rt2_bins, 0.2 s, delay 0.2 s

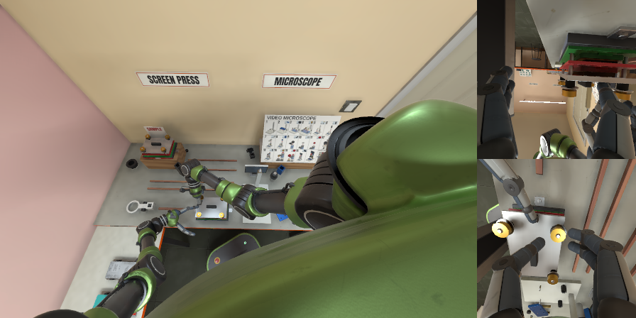R 459 14 118, 0 1 -100, 94 -34 -1, 35, tips 0 -27 146, 12 26 146, -12 25 146. L 368 99 72, -46 -79 -40, 86 -51 2, 126, tips 0 75 146, 12 -74 147, -12 -74 147. Base. Camera 93 -32 1021, 46 -26 -85, -49 -87 0

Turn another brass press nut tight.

0 128 128 125 128 128 128 195 128 132 128 128 125 128 128 124 128 128 128 128 128 128 128 1 128 128 128 128 128 128 128 128 128 128 128 128
